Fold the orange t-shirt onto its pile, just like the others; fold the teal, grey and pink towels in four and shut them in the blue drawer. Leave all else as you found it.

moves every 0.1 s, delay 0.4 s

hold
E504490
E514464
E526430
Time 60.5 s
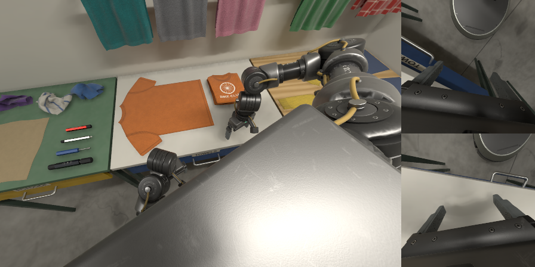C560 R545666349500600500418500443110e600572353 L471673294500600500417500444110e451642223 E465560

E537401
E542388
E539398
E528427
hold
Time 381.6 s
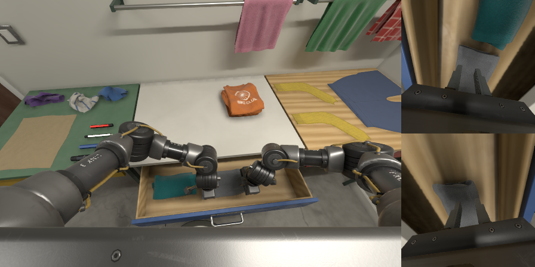C554 R549691310489599509511510401031e616602300 L510691306507599511490490599028e450602317 E500554

R499491505500500499503 L500491504
hold
hold
hold
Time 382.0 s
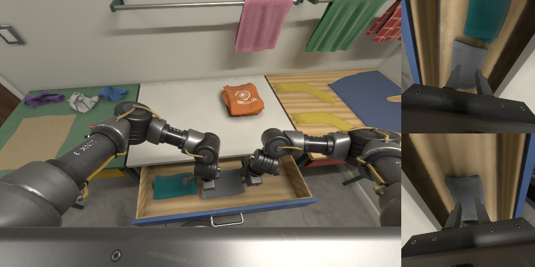C554 R549677316489599509511510401031e616594306 L509677311507599511489489599033e451589324 E500554

hold
hold
hold
hold
R499500499
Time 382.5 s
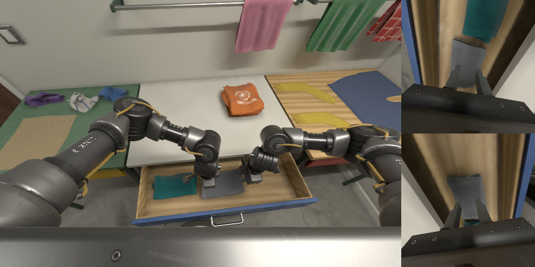C554 R549677316490599509511510401034e615593307 L509677312507599511489490599033e452586325 E500554

hold
R499500500
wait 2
R495481506502500501500e497483512 L496482506502500501500e501480507
R491464512504500501503e491462526 L492464512504500501503e502458513
R488453517505500501500e486446533 L489452517505500500500e502441516
R487454516504500500505e483446530 L486454517504500501505e497445513
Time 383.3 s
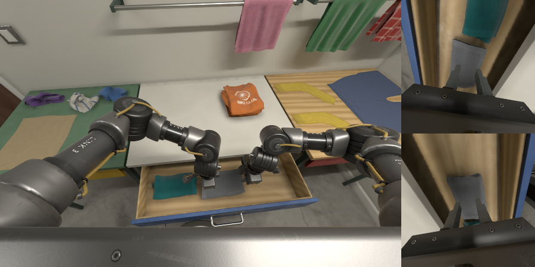C554 R548677316490599509511510401034e615593307 L509677312507599511489490599033e452586325 E500554

R486453518504500500500e481445526 L485453518504500501500e495444510
R486454518505500500500e481448521 L485454518505500501500e494446506
R485454520507500501500e481447517 L484454520507500500500e491447504
R484454521508500501500e481448513 L483454521509500500500e491449500
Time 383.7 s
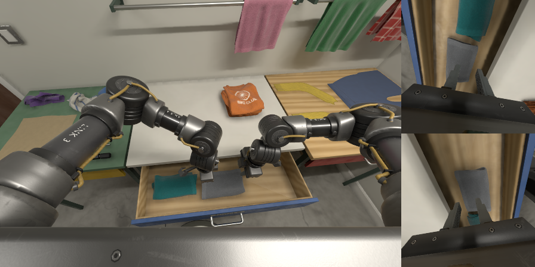C554 R545663321488598514511515402039e612581315 L506663317507598516489485598038e452572329 E500554

R483454524509500501500e482453509 L480454523510500501500e486452499
R483454524510500501503e483458506 L479455524510501501503e485450496
R481454525510500501500e481453504 L477455525510501500500e482452493
R481454526510500501500e482452501 L475454526510500500500
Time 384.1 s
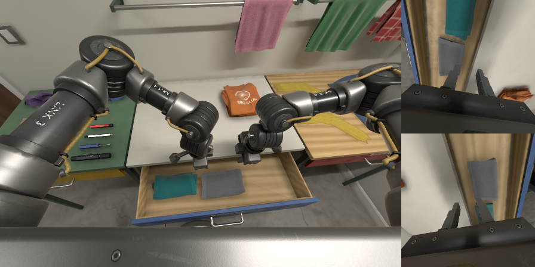C554 R539645328487597522510524403039e605560324 L500645324506597524489477597038e450551332 E500554

R480454528510500501500e482458499 L473454527510500501500
R479455528511500502500e485466498 L472455528510500501500e470461488
R479455529510500502500 L471455528510500501500e468462486
R480458528510500501500 L472458527510500500500e466468485
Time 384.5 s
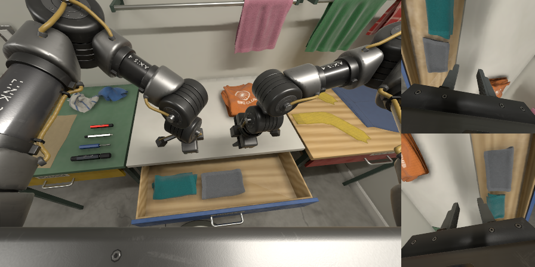C554 R532627338486593534510536407042e597542327 L492627334506593537490464593041e444531331 E500554

R487472519 L481472518
R494489507503500500500 L492489508503500500500
hold
hold
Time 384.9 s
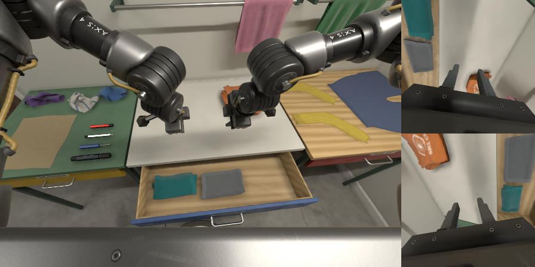C554 R526611348484588546509547412042e591527326 L482611343505588548491453588041e432516326 E500554

hold
hold
hold
L498500499
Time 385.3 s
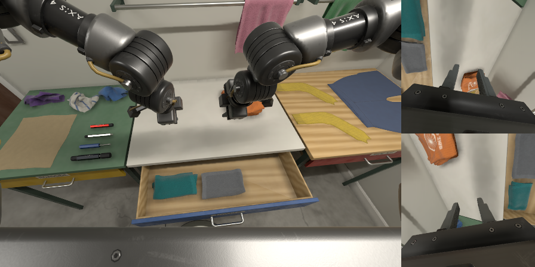C554 R522604353484585551509552415042e588522325 L477604348506585553491447585041e426511324 E500554

hold
hold
hold
hold
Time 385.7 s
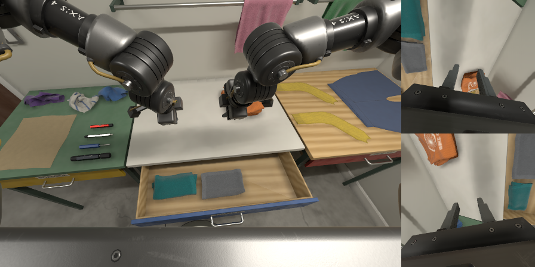C554 R522604353484585551509552415042e588522325 L477604348505585553491447585041e426511324 E500554

hold
B500500498
B500500492
B500500483
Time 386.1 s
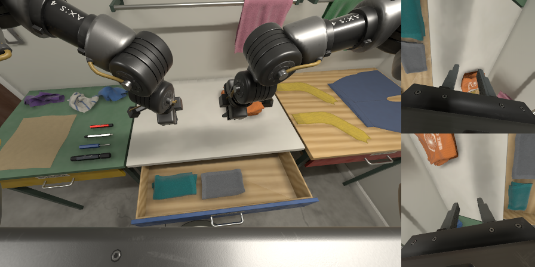C554 R522604353484585551509552415042e588522325 L477604348505585553491447585041e425511324 E500554

B500500474
L502500500 B500500466
R502500500 B500500458
B500500450
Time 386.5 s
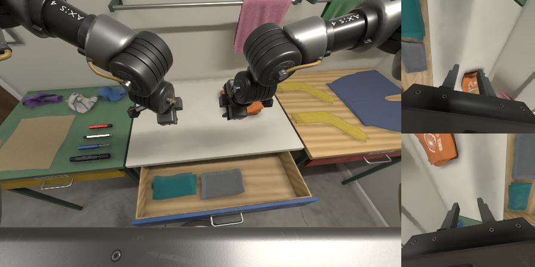C554 R522604353484585551509552415042e588522326 L477604348506585553491447585041e425511323 E500554

L501500500500501500500 B500500443
R501499499 B500500436
B500500429
B500500425
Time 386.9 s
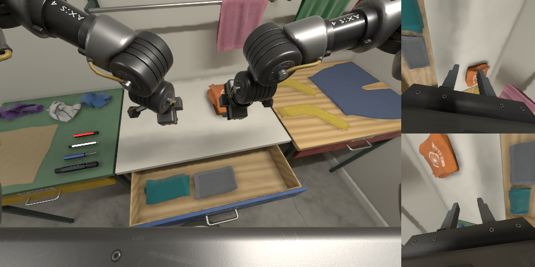C554 R522604353484585551509552415042e587522327 L477604348506585553491448585041e424511322 E500554

L502499499 B500500421
R501500499 B500500417
B500500414
B500500413
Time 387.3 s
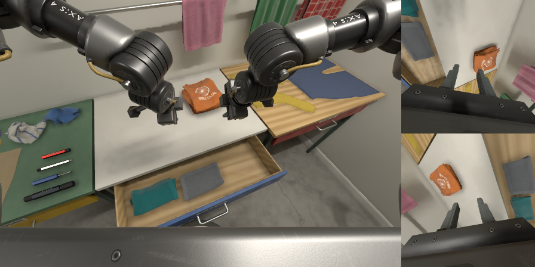C554 R522604353484585551509552415042e586522327 L477604348506585553491448585041e423511322 E500554

B500500411
B500500411
B500500413
B500500415
